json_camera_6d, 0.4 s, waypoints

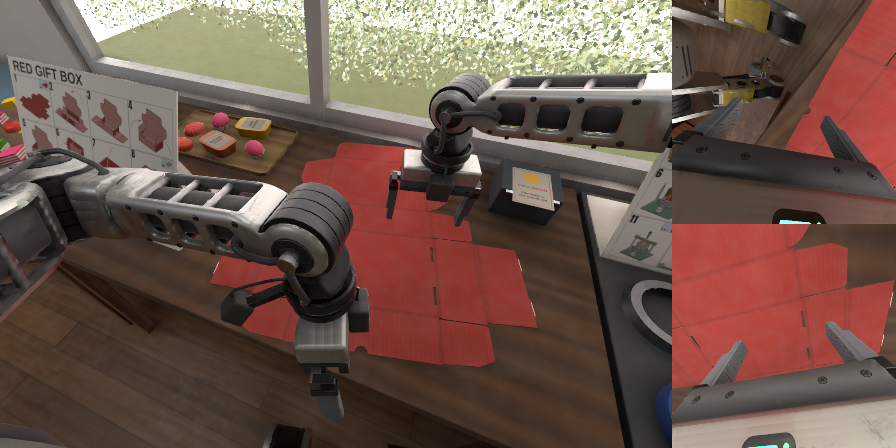R 158 -17 538, 0 65 76, 99 11 -9, 110. L 0 167 375, 11 78 62, 4 -63 78, 110. Base. Head 8 50. Camera 500, 0 -65 -76
{"right": {"position": [0.158, -0.017, 0.538], "rotation": [0.146, -0.753, 0.642, 0.989, 0.111, -0.095], "gripper": 0.110}, "left": {"position": [0.000, 0.167, 0.375], "rotation": [-0.994, 0.056, 0.099, 0.042, -0.626, 0.779], "gripper": 0.110}, "base": [0.000, 0.000, 0.000], "head": [0.146, 0.864]}

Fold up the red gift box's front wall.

{"right": {"position": [0.158, -0.017, 0.538], "rotation": [0.146, -0.752, 0.642, 0.989, 0.111, -0.095], "gripper": 0.110}, "left": {"position": [-0.004, 0.150, 0.395], "rotation": [-0.990, -0.100, 0.095, 0.138, -0.754, 0.643], "gripper": 0.110}, "base": [0.000, 0.000, 0.000], "head": [0.146, 0.864]}
